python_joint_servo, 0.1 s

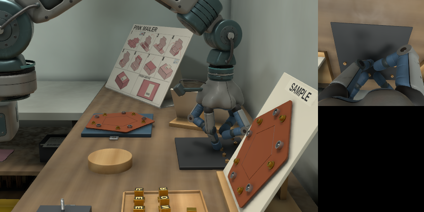R joints 57 -46 50 81 0 49 -34, 604 -227 26, 0 0 -100, 92 39 0, 2, tips 0 0 158, 21 0 124, 0 21 124, -21 0 125. Torso joints 578. Base. Camera 81 -976 358, 42 87 -26, 90 -44 0
arm.servo_j([0.996, -0.803, 0.877, 1.417, -0.004, 0.850, -0.592])
arm.gripper.move(0.002)
arm.move_thumb(0.000, 0.000, 0.158)
arm.move_index(0.021, 0.000, 0.124)
arm.move_middle(0.000, 0.021, 0.124)
arm.move_ring(-0.021, 0.000, 0.125)
torso.move(0.578)
base.move(0.000, 0.000, 0.000)

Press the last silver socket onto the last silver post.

arm.servo_j([0.963, -0.745, 0.923, 1.331, -0.001, 0.885, -0.618])
arm.move_index(0.021, 0.000, 0.125)
arm.move_ring(-0.021, 0.000, 0.124)
